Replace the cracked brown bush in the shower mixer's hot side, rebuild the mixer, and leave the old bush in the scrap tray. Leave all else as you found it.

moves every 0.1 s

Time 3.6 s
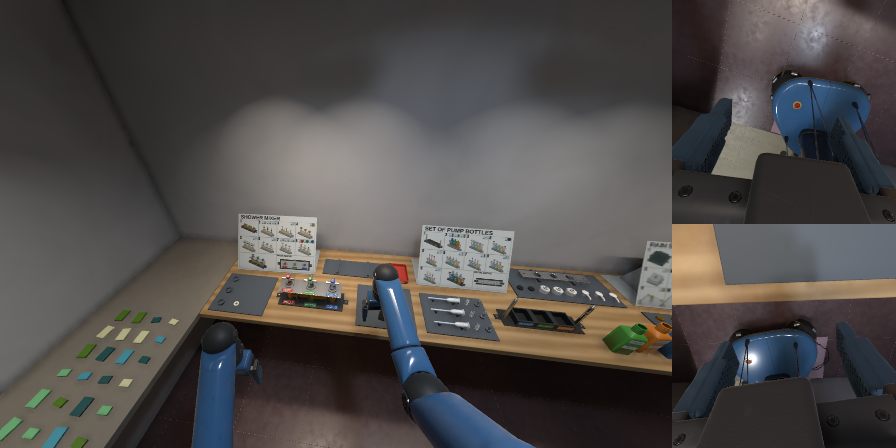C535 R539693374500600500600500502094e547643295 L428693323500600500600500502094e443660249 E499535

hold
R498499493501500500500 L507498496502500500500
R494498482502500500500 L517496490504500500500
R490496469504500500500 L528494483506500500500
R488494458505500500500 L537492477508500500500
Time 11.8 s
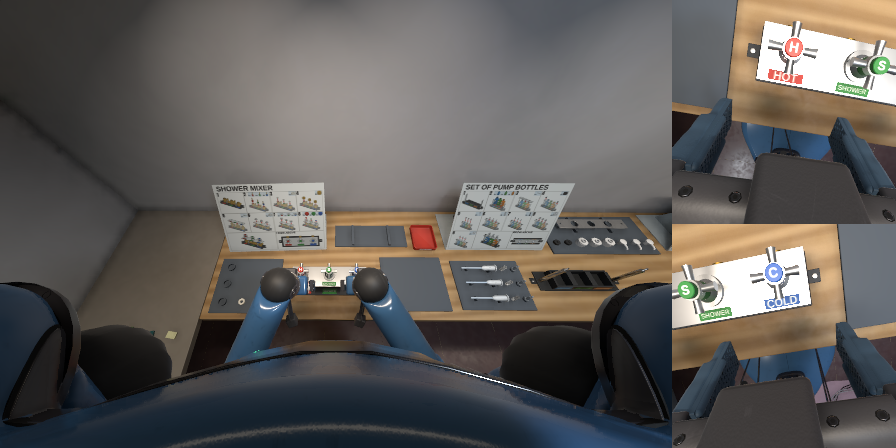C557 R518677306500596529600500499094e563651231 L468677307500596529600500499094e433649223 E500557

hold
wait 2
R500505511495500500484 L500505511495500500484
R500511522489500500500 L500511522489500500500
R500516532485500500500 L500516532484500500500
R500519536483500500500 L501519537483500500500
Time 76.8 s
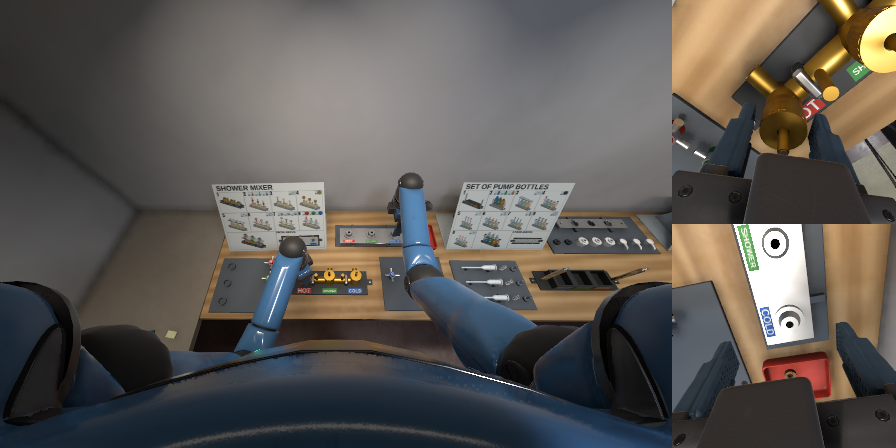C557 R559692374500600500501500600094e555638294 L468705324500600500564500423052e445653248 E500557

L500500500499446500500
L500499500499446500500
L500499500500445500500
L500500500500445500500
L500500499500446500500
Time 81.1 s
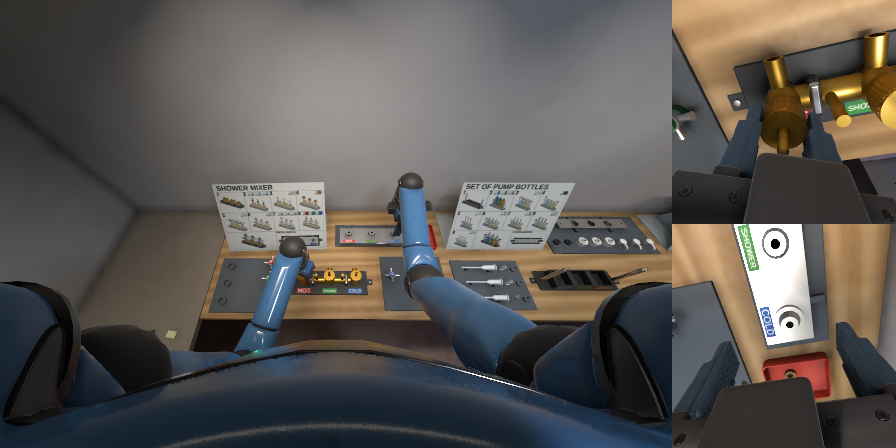C557 R559692374500600500501500600094e555638294 L468705324500600500587500450041e445653248 E500557

L500499500500555500500
L500499500500554500500
L500499500500554500500
L500499500500555500500
L501499500500554500500
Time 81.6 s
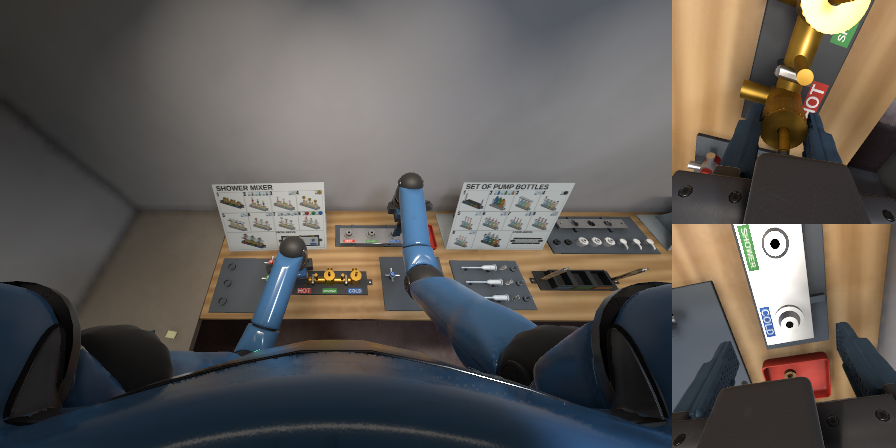C557 R559692374500600500501500600094e555638294 L468706324500600500501500400041e445653248 E500557

L501499500500554500500
L501499500500555500500
L500499500500555500500
L500499500500554500500
L500499500500554500500
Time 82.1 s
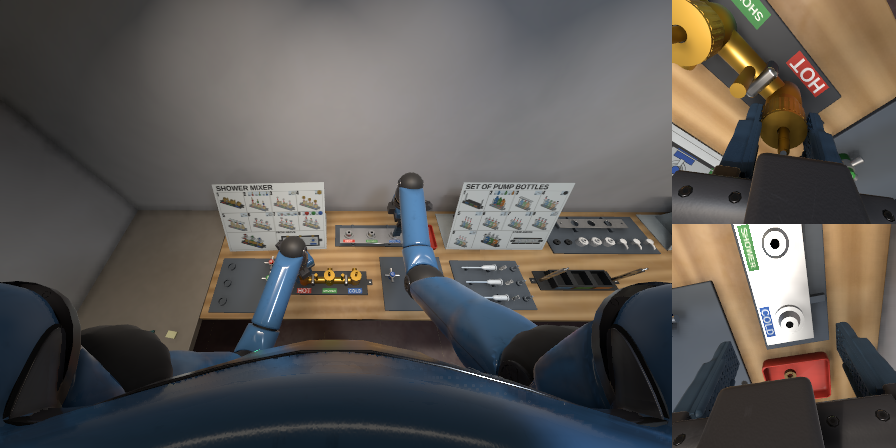C557 R559692374500600500501500600094e555638294 L468706324500600500415500448041e445653248 E500557

L500499500500554500500
L500499500500551500512
L500499499500532500500
L500499499500511500500
hold
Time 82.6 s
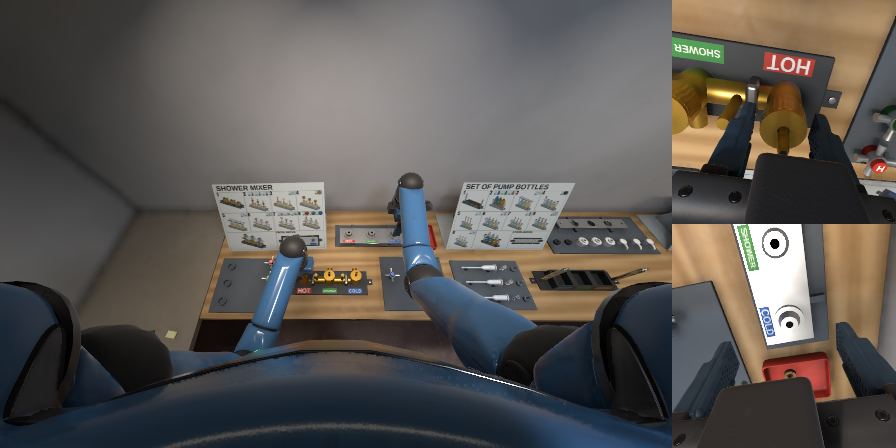C557 R559692374500600500501500600094e555638294 L468705324500600500400500505053e445653248 E500557

hold
L500500500
L500500500500496500500
L500500500500477500500
L500500500500457500500
L500499500500448500500
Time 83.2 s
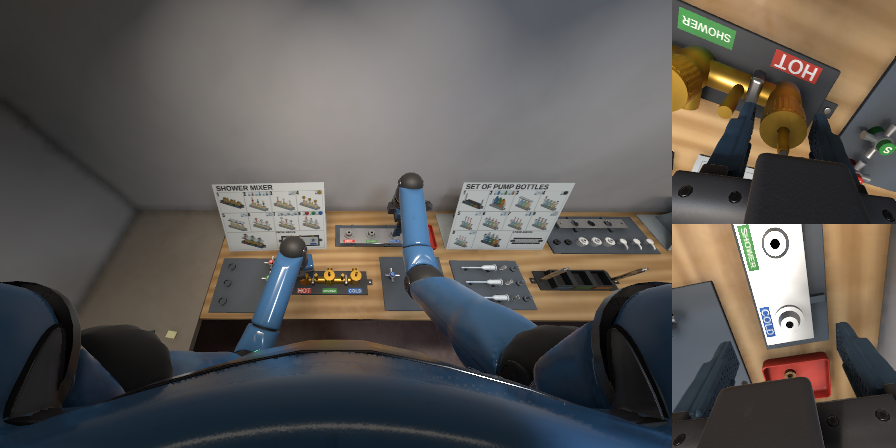C557 R559692374500600500501500600094e555638294 L468705324500600500404500471053e445653248 E500557

L500499500500446500500
L500500500500445500500
L500500500500445500500
L500500500500446500500
L500500500500446500500
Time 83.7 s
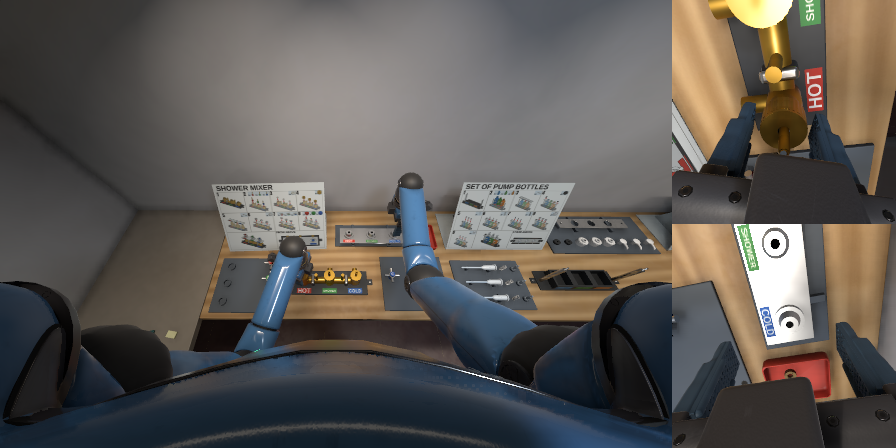C557 R559692374500600500501500600094e555638294 L468705325500600500466500406053e445653248 E500557

L500500499500446500500
L500499499500446500500
L500499500500446500500
L500500500500445500500
L500500500500446500500
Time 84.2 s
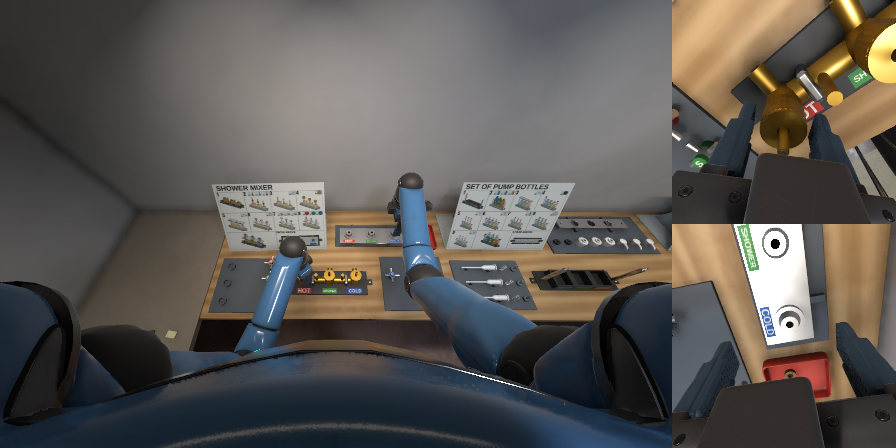C557 R559692374500600500501500600094e555638294 L468705325500600500564500423053e445653248 E500557

L500500500500446500500
L500500500500445500500
L500500500500446500500
L500499500500446500500
L500499499500446500500
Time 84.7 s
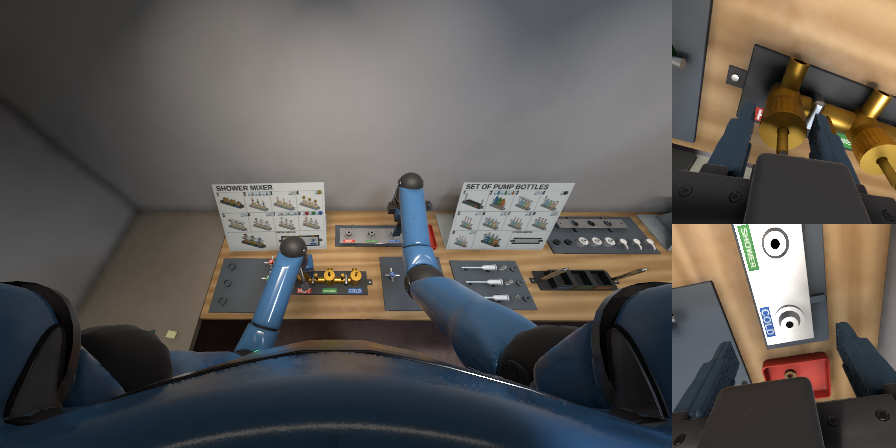C557 R559692374500600500501500600094e555638294 L468706325500600500599500515053e445653248 E500557

L500499500500446500500
L500500500500445500500
L500500500500445500500
L500500499500446500500
L500500500501446500500
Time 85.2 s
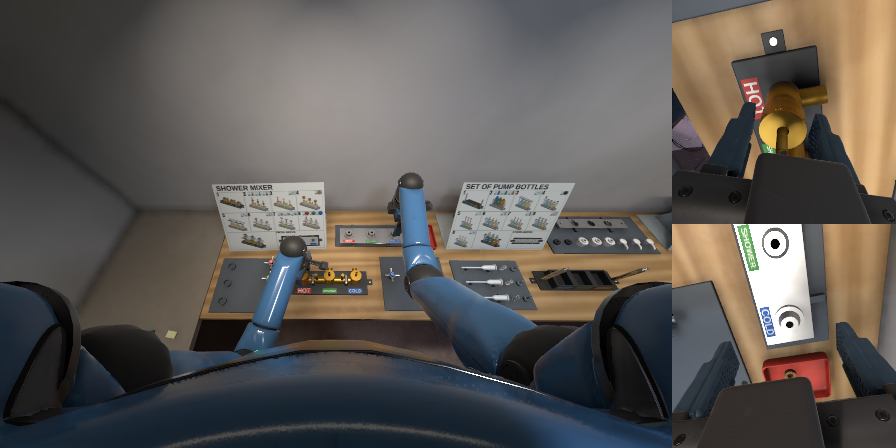C557 R559692374500600500501500600094e555638294 L468705324500600500528500596053e445653248 E500557

L500500500501445500500
L500499500500446500500
L500499500500446500500
L500500500500446500500
L500500499500450500500
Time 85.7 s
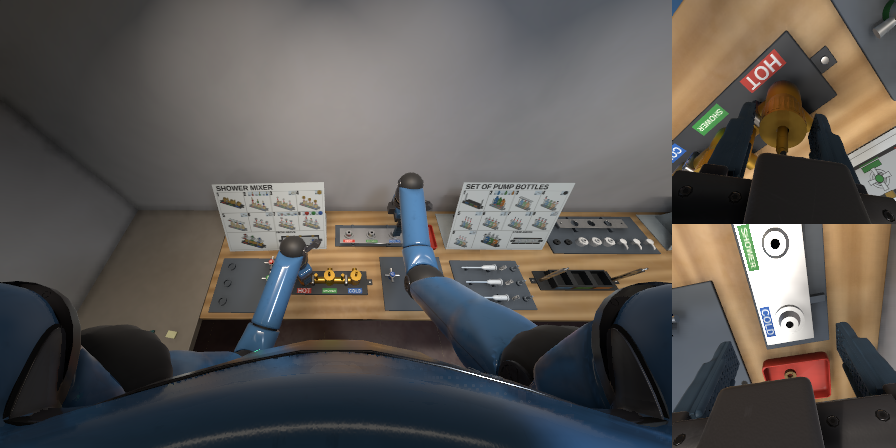C557 R559692374500600500501500600094e555638294 L468705325500600500432500573053e445653248 E500557

L500500499500468500500
hold
hold
L500500500500500500468
hold
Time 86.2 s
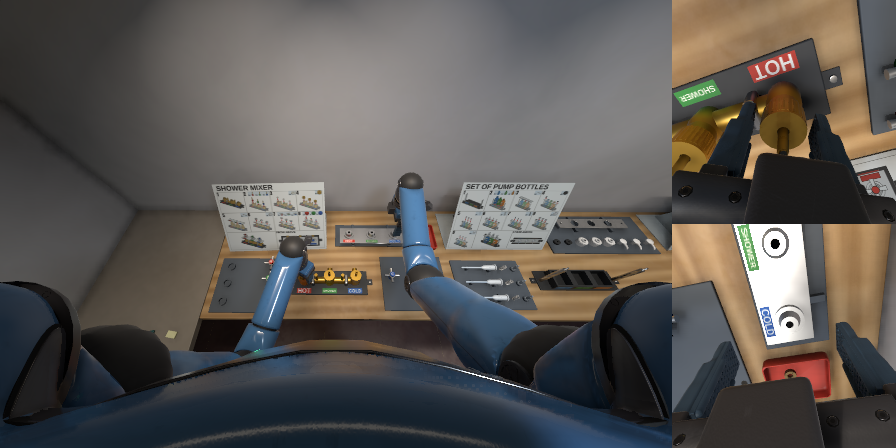C557 R559692374500600500501500600094e555638294 L468706324500600500414500551053e445653248 E500557

hold
hold
L500499500
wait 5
L500498500
hold
hold
R487506500 L500498500500523500500
R472514500 L500498500500546500500
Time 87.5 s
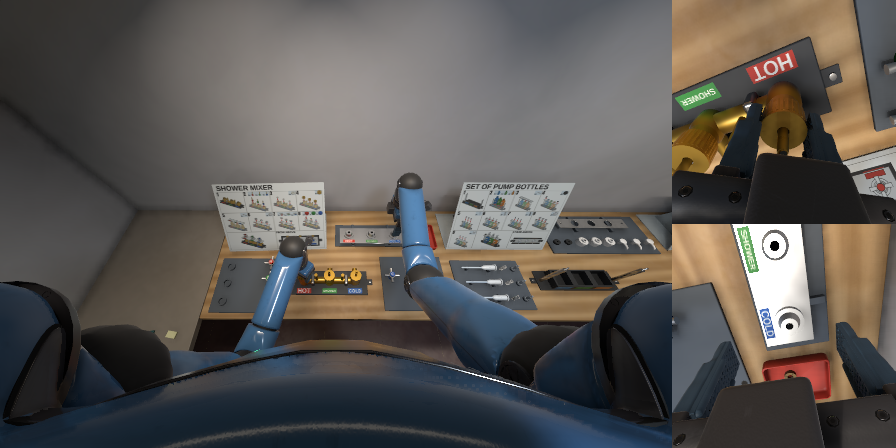C557 R557693374500600500501500600094e554638294 L468706324500600500422500562041e445653248 E500557

R462522500 L500498500500554500500
R460526500 L500498500500554500500
R469527500 L500498500500554500500
R482525500 L500498500500554499500
R491525500 L500498500500555499500
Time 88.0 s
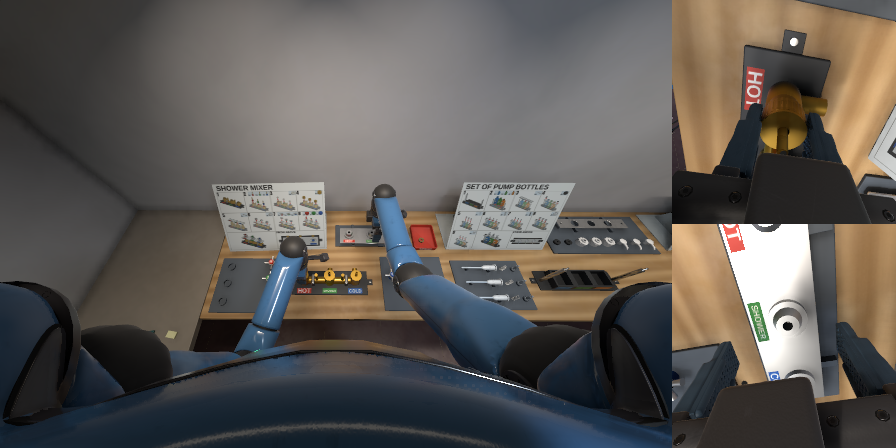C557 R540707375500600500501500600094e548637296 L468706324500600500513500599041e445653248 E500557

R496526500 L500498500500555500500
R498525499 L500498500500554500500
R499521499 L500498500500554500500
R500512500 L500498500500555500500
L500498500500555500500
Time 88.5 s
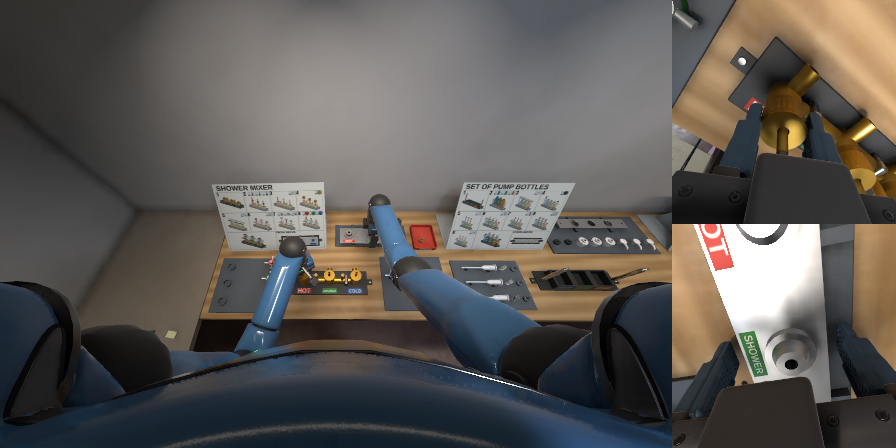C557 R539719375500600500501500600094e547635299 L468706324500600500592500539041e445653248 E500557

L500498500500554500500
L500498500500554500500
L500498500500554500500
L500498500500555500500
L500497500500555500500
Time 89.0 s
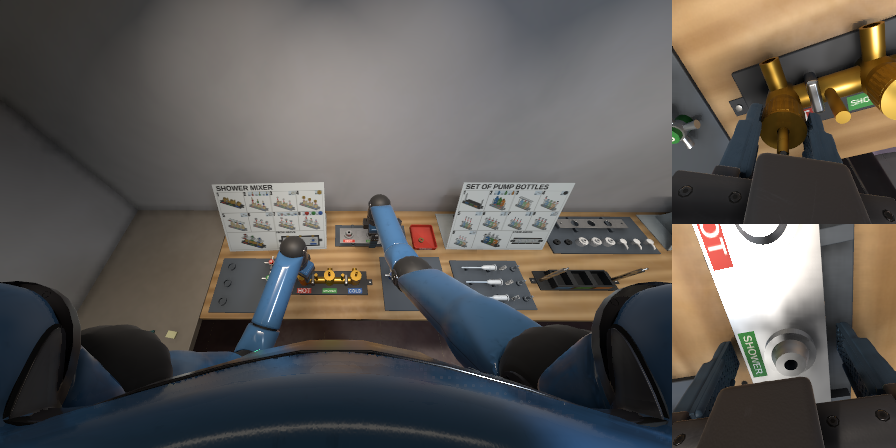C557 R539719375500600500501500600094e547635299 L468706324500600500581500441041e445653248 E500557

L500497500500554500500
L500497500500554500500
L500497500500555500500
L500497500500555500500
L500497500500554500500
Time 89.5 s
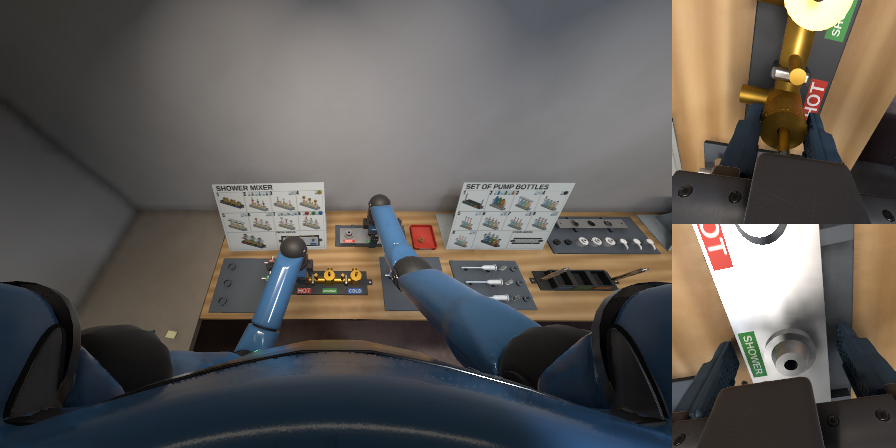C557 R539719375500600500501500600094e547635299 L468706324500600500491500400041e445653248 E500557

L500497500500554500500
L500497500500555500500
L500497500500555500500
L500497500500554500500
L500497500500554500500
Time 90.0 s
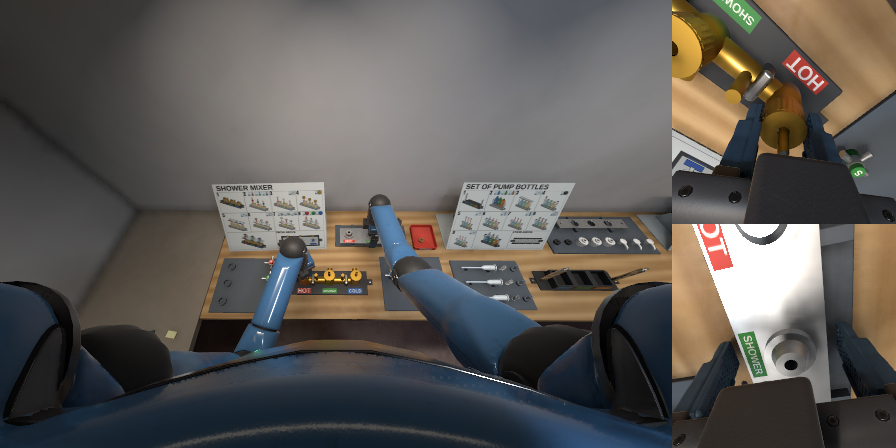C557 R539719375500600500501500600094e547635299 L468706324500600500410500457041e445653248 E500557

L500497500500550500511
L500497500500531500500
L500497500500511500500
hold
L500500499499496500500
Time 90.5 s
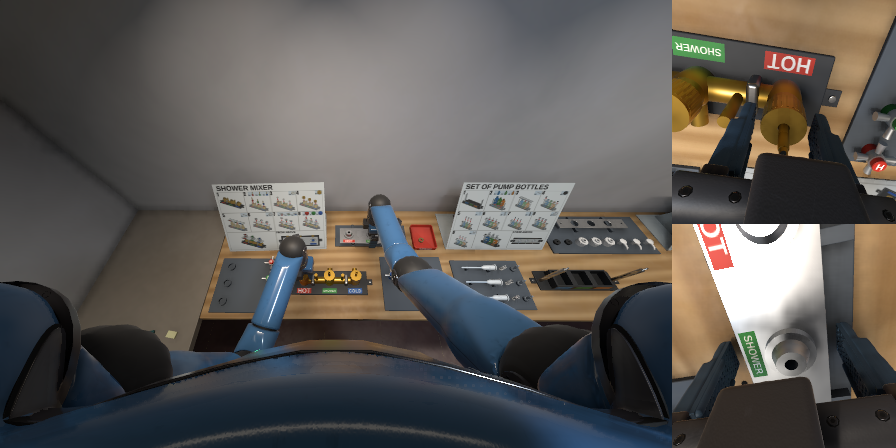C557 R539719375500600500501500600094e547635299 L468705325500600501400500505052e445653248 E500557

L500500499499477500500
L500500499500457500500
L500501499500448500500
L500500500500446500500
L500500500500445500500
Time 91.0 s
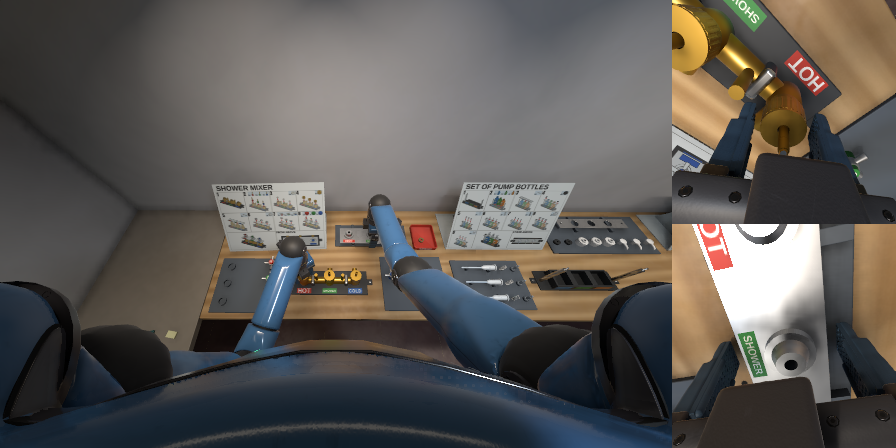C557 R539719375500600500501500600094e547635299 L468705324500600500417500444052e445653248 E500557

L500500500500445500500
L500500499500446500500
L500499500500446500500
L500499500500446500500
L500500500499446500500
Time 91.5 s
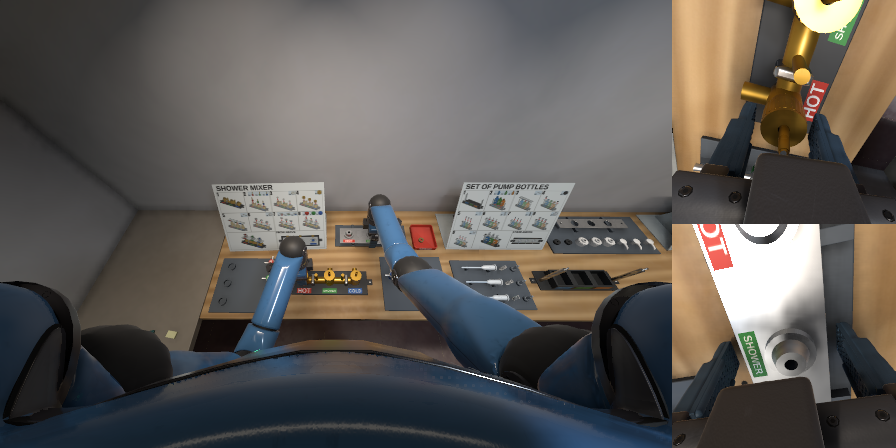C557 R539719375500600500501500600094e547635299 L468705325500600500517500401052e445653248 E500557

L500500499499446500500
L500499500500450500500
L500499500500469500500
L500500500500489500500
hold
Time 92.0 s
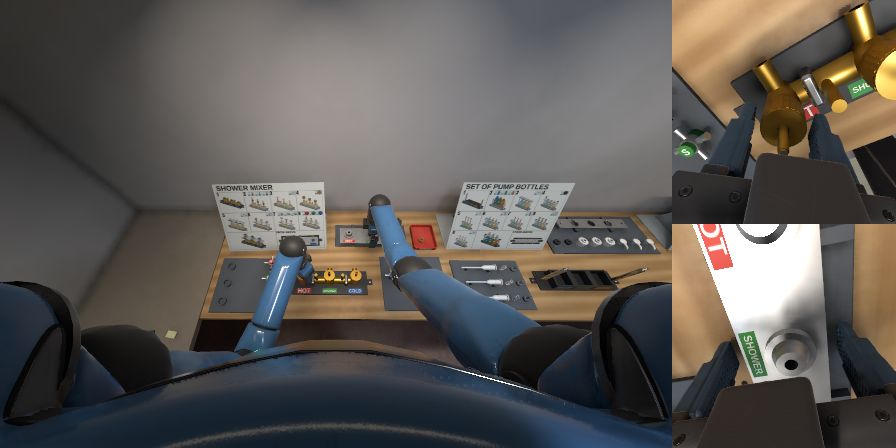C557 R539719375500600500501500600094e547635299 L468705324500600500576500435052e445653248 E500557

L500500499500500500468
hold
hold
hold
hold
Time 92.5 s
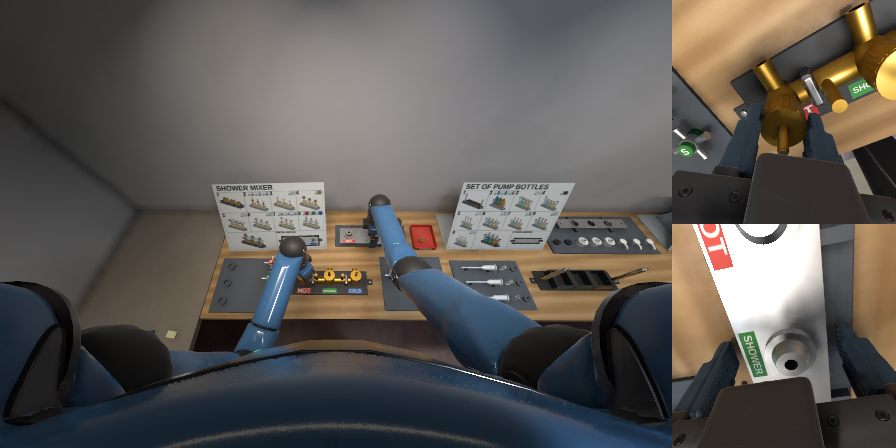C557 R539719375500600500501500600094e547635299 L468705324500600500576500435041e445653248 E500557

hold
L500499500500504500500
L500499500500523500500
L500499500500543500500
L500499500500553500500
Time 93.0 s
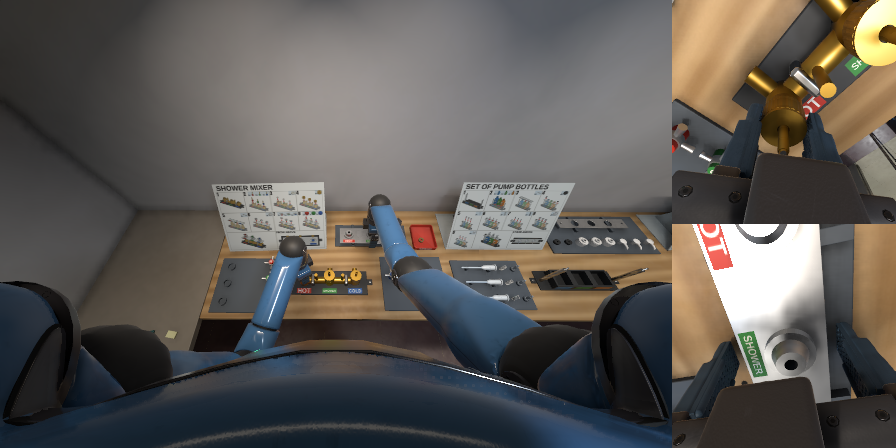C557 R539719375500600500501500600094e547635299 L468705324500600500550500413041e445653248 E500557

L500499500500554500500
L500499500500554500500
L500499500500554500500
L500499500500555500500
L500499500500554500500
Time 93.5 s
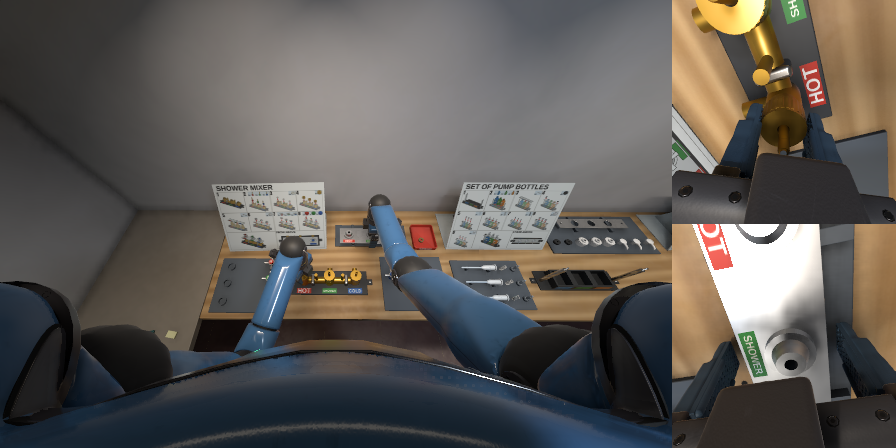C557 R539719375500600500501500600094e547635299 L468705324500600500442500418041e445653248 E500557

L500499500500554500500
L500499500500555500500
L500499500500555500500
L500499499500551500500
L500499499500533500500
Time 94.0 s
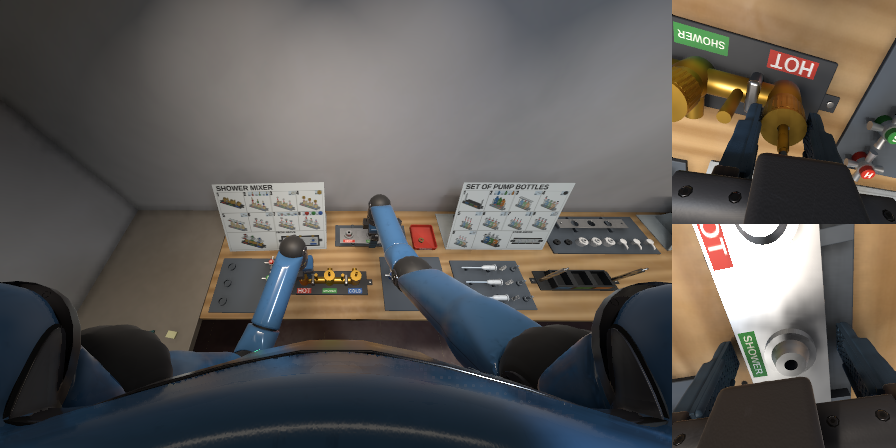C557 R539719375500600500501500600094e547635299 L468705324500600500400500499041e445653248 E500557

L500500499500513500500
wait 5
L500501499
hold
hold
R500500500500500500466 L500501499500501500511
hold
hold
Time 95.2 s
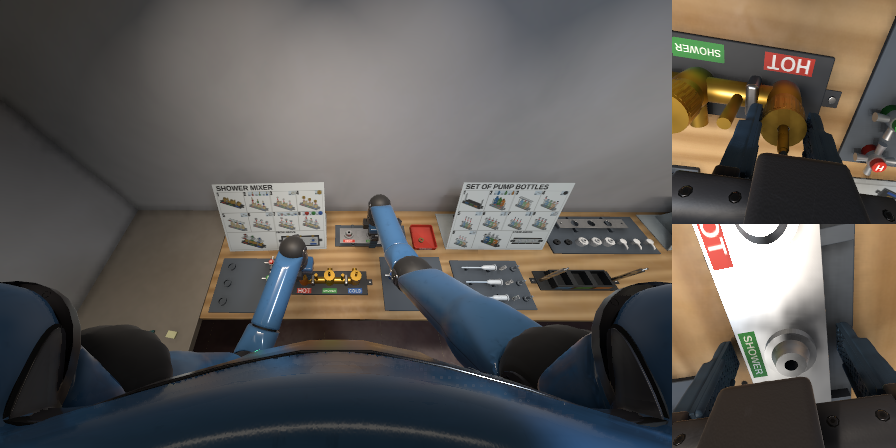C557 R539719375500600500501500600094e547635299 L468705324500600501400500505041e445653248 E500557

hold
hold
hold
hold
hold
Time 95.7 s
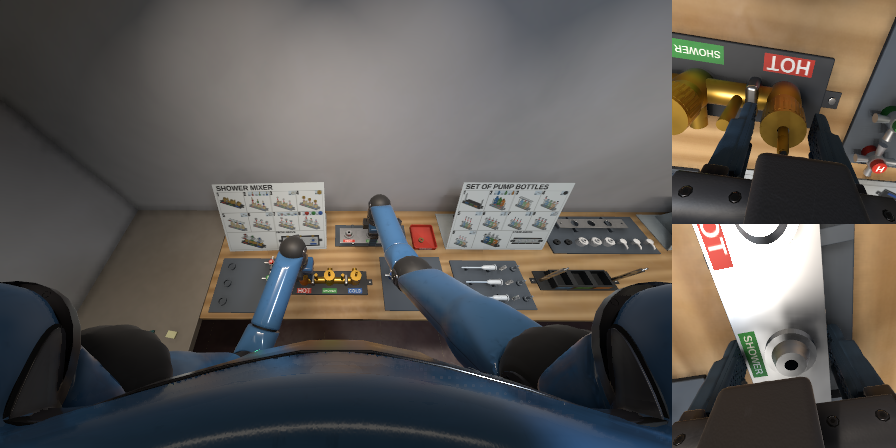C557 R539719375500600500501500600075e547635299 L468705324500600500400500505052e445653248 E500557

hold
hold
R500493499 L500492500
R500482499 L500480500
R500472497 L500469500
R500465493 L500464499
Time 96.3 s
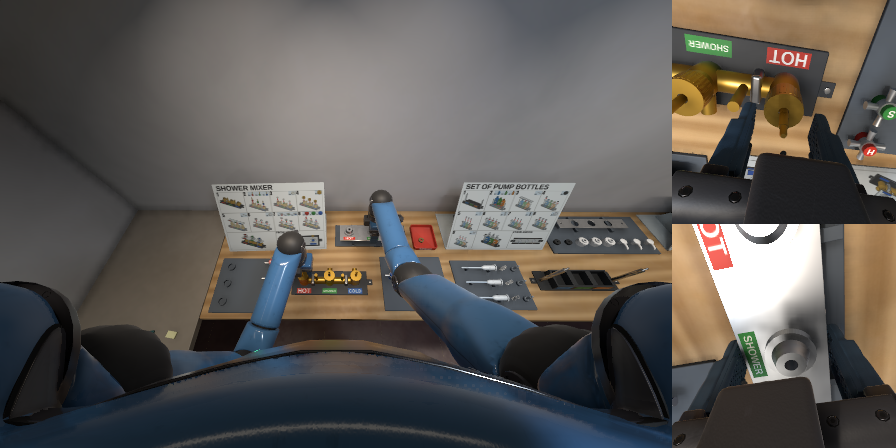C557 R539710374500600500501500600075e547637296 L468696324500600501400500505052e445653248 E500557

R499463486 L495470499499497500500
R499464479 L486485500499491500500
R500470469 L478496501500486500500
R499479458 L474499501500484500500
R496486451 L474500500500483501500
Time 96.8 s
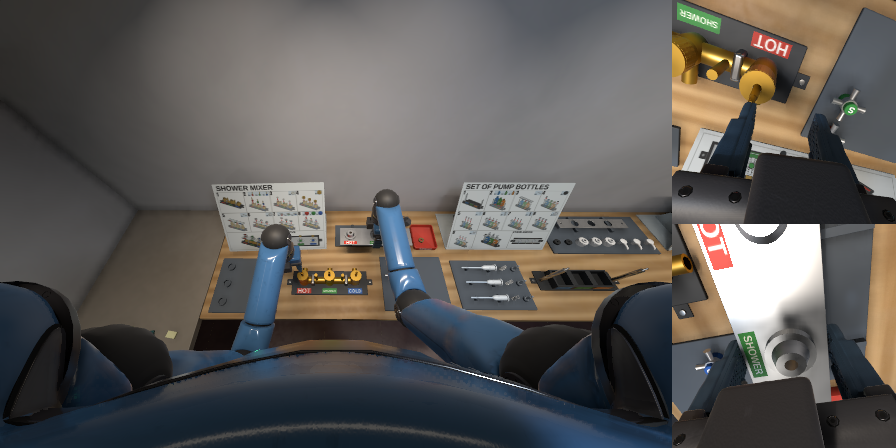C557 R538694357500600501501499600075e548645280 L458690325500600500401500483052e445653249 E500557

R493491448 L476502500500483501500
R486494449 L477504500500483500500
R477496453 L478505500500483500500
R469497459 L479507501500483501526
R461497466 L478509502500483501500
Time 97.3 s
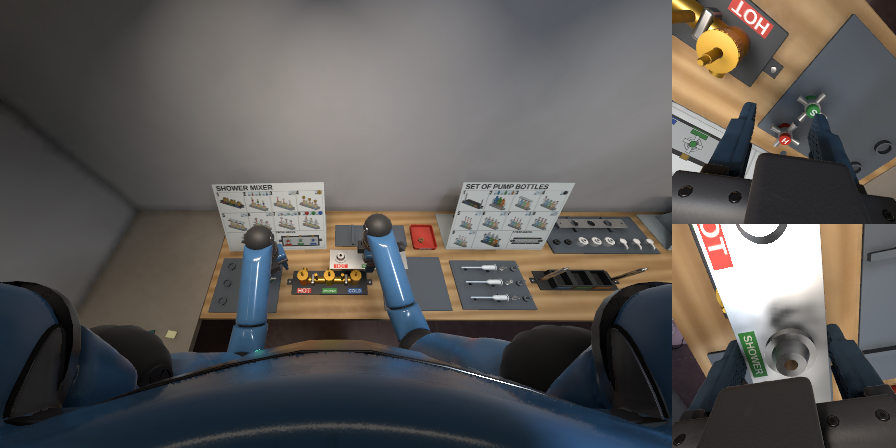C557 R526691333500600501501499600075e549651259 L446693326500600500412500452052e445653248 E500557

R455498473 L478512501500483500500
R451499479 L479515501500483500500
R450500484 L481517500500483500500
R450500489 L483519500500483501500
R456500493 L486519500500485501500
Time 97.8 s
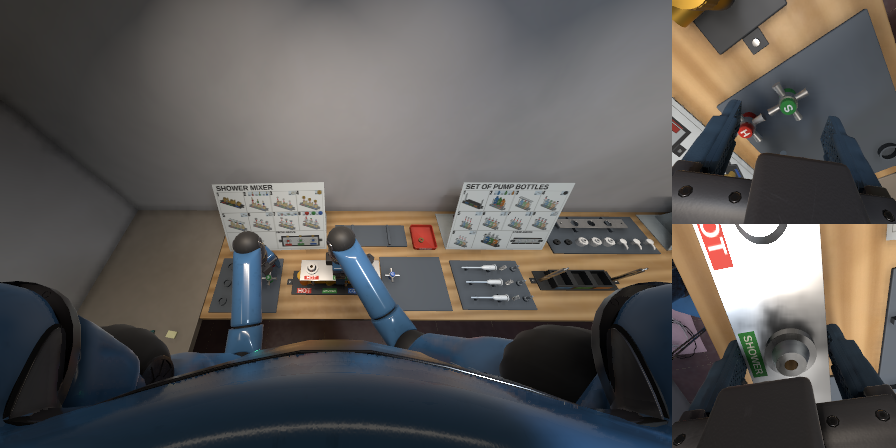C557 R500691323501600500501500600075e544651258 L435702326500600500432500426078e445653247 E500557

R467500496 L490515501500489500500
R479500499 L494509501500482500500
R491500500 L498504500501466501500
L500500499501456501500
L501499499500453500500
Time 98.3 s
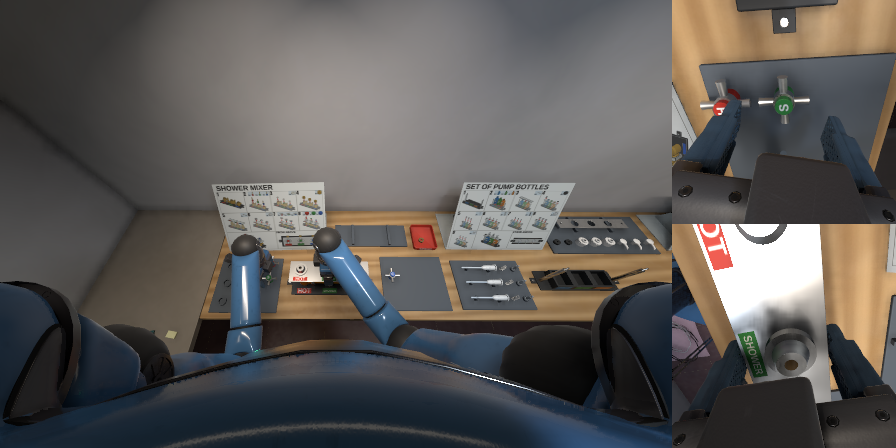C557 R493691323500600500501500600075e541650261 L433706326500600500474500403078e445653247 E500557

L501499500500452500500
L500500500500451500500
L500500500500451500500
L500500500500452500500
L500500500500452500500
